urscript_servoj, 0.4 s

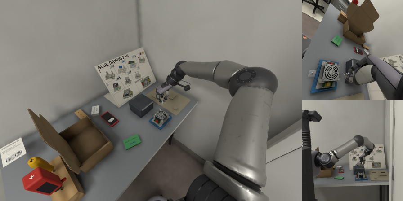R joints 142 47 11 78 -11 -64 -90, 501 -306 149, -3 -5 -100, 29 95 -6, 0, tips 12 30 105, 13 48 105, 6 37 61, -8 34 54. Torso joints 718. Base. Head -27 44. Camera 124 -40 595, 64 -33 -70, -46 -89 0
servoj([2.4699, 0.8258, 0.1881, 1.3582, -0.1865, -1.1147, -1.5734])
rq_move(254)
set_thumb([0.012, 0.030, 0.105])
set_index([0.013, 0.048, 0.105])
set_middle([0.006, 0.037, 0.061])
set_ring([-0.008, 0.034, 0.054])
set_torso([0.718])
set_base([0.000, 0.000, 0.0000])
set_head([-0.4771, 0.7698])

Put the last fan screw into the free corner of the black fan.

servoj([2.3913, 0.8489, 0.2488, 1.4684, -0.3041, -1.2163, -1.8989])
rq_move(253)
set_thumb([0.013, 0.032, 0.104])
set_index([0.013, 0.046, 0.105])
set_middle([0.006, 0.036, 0.060])
set_base([0.000, 0.000, -0.0006])
